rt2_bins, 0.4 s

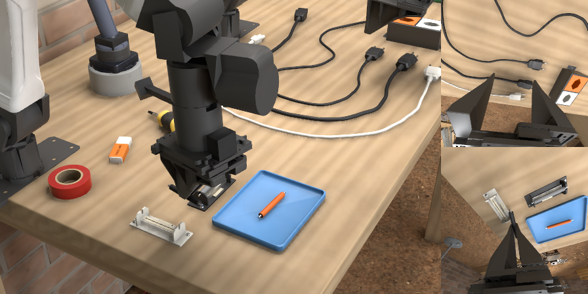R 356 -275 64, 8 -2 -100, 26 97 0, 7. L 398 296 104, -11 1 -99, -2 100 1, 75. Camera 757 -800 558, -46 70 -55, 85 53 -2

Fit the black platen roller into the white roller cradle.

0 112 116 122 127 125 177 255 128 128 128 128 128 128 0
